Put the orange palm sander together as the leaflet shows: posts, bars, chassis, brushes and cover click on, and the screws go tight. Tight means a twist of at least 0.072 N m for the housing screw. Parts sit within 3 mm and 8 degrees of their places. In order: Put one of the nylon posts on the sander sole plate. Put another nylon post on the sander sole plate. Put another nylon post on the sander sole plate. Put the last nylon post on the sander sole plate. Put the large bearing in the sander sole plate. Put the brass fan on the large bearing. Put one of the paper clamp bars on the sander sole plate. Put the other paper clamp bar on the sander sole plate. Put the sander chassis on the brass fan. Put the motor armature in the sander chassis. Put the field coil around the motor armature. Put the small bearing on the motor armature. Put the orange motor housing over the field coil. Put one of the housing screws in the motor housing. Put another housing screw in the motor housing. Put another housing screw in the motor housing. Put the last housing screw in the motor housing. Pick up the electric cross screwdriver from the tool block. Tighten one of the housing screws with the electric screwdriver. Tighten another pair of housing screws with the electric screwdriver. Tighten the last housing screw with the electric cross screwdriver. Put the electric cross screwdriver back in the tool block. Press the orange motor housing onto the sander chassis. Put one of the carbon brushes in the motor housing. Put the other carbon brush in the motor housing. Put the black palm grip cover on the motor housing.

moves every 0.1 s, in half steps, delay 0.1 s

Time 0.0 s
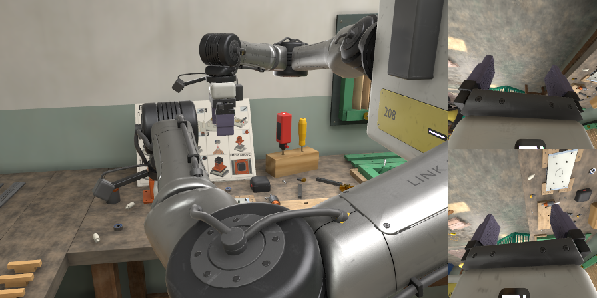C519 R495565477500600500488500599094e545532540 L477583383500600500488500599094e501546306

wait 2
R501500494497500500500
R501502486492502499500
R502504477487502497500
R506504469483504495500e498498501
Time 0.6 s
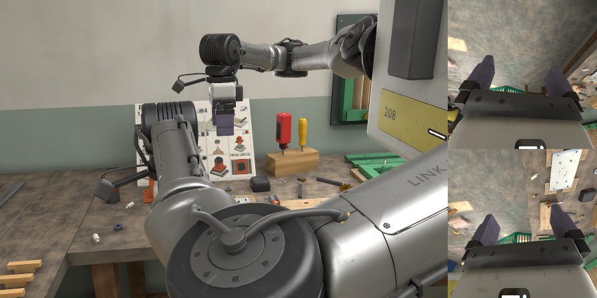C519 R495565473501600493489507599094e544533540 L477583383500600500488500599094e501546306

R507504461478506495500e498490501
R509502454472506494500
R510500446468508492500
R512496439463512489500e499500498
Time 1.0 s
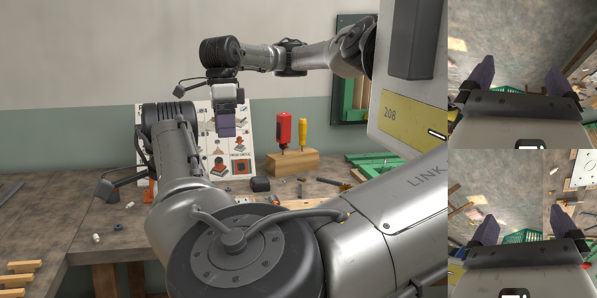C519 R497565464505597475495525597094e544533540 L477583383500600500488500599094e501546306

R513490433460516486500e498494501
R512482429456518484500e497494500
R509476426452522479500e497498500
R508468424450526476500e497498500
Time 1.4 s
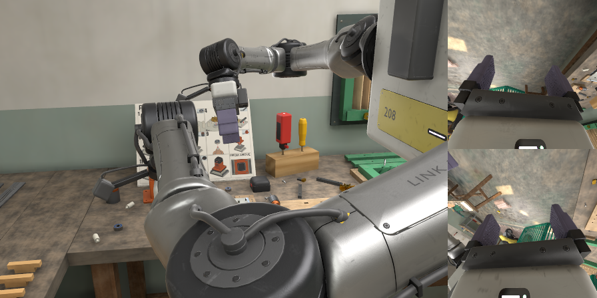C519 R499562449511583445512554583094e543532539 L477583383500600500488500599094e501546306

R503462428449530472500e497498500
R499454432448534468500e501500502
R488448438447540463500e499498498
R477444444446544459500e496496498
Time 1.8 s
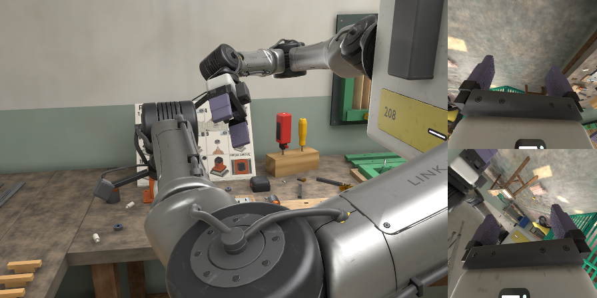C519 R498551433508549413550573546094e543532539 L477583383500600500488500599094e501546306

R466444455448546455500e497500500
R456448468450548451500e497498500
R447456479453552448500e497498500
R437464492455556444500e497496500
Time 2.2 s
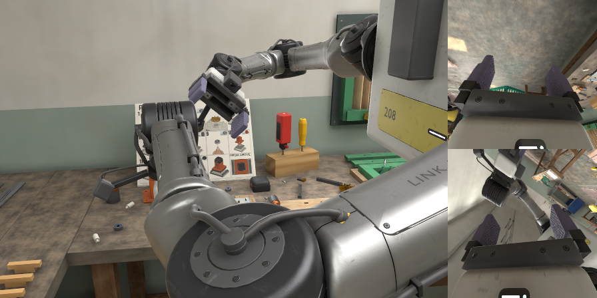C519 R490542427489519403580560502094e542532539 L477583383500600500488500599094e501546306

R429478504456556440500e496502498
R423498513459558433500e492506496
R425526515458558420500e484510493
R429556514457558409500e474518487
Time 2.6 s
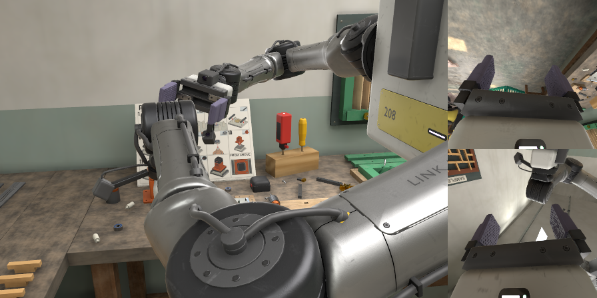C519 R474541428453505412588507454094e540533538 L477583383500600500488500599094e501546306

R437584515459556402500e471524483
R453604515466554401500
R471618516475554402500
R492628519484554407500
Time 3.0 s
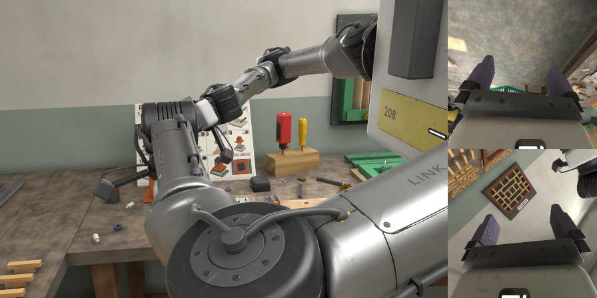C519 R464562432432529433542440432094e533538534 L477583383500600500488500599094e501546306

R512630521492552411500e469516481
R530626522499550416500e468508482
R545614523504546422500e471508483
R559604525509542428500e475510482
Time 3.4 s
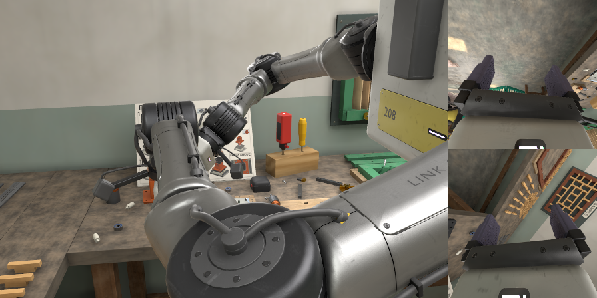C519 R469589436442569457473433431094e527541530 L477583383500600500488500599094e501546306

R567592525514538435500e476508483
R568576527518534439500e476506483
R567562525521530447500e477508485
R564548525520526455500e480504485
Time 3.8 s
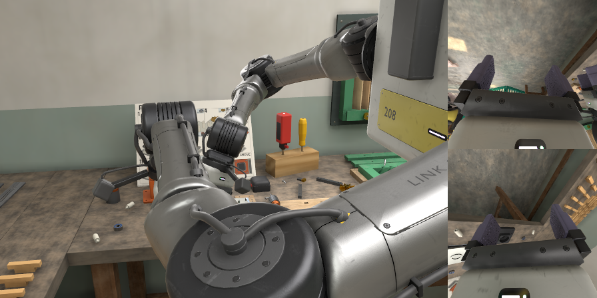C519 R484607442471593479431464437094e522543527 L477583383500600500488500599094e501546306

R560536523520522461500e483502488
R552526522519518466500e486504489
R541520518517512473500e488504492
R534514513512510480500e491502492
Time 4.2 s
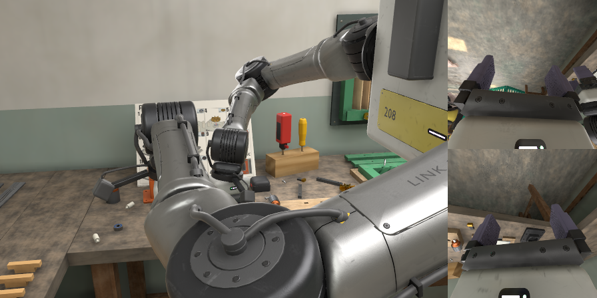C519 R495613447493600495417492445094e519543525 L477583383500600500488500599094e501546306

R524508511509506485500e493500495
R513504507506504492500e497500500
Re499502498
hold
